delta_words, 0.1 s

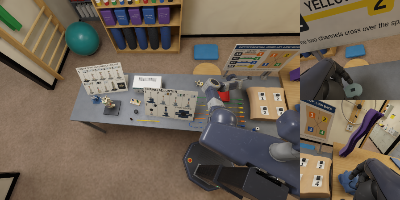R 892 961 201, -13 95 28, 52 -17 84, 30, tips 15 16 125, 15 78 126, 7 43 74, -10 40 66, -22 39 59. L 589 1266 692, 37 93 7, 18 0 -98, 17, tips 15 -22 124, 15 -65 125, 7 -44 68, -10 -40 60, -21 -40 54. Base. Camera 1305, -12 91 40, 99 14 0

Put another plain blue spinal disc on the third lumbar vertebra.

R right 0 open 1t500500500m500500500r500500500l500500500 L left 3 up 37 near 12 tipaway 0 close 15t500495499i500505499m500500499r500499499l500500500 B500500500
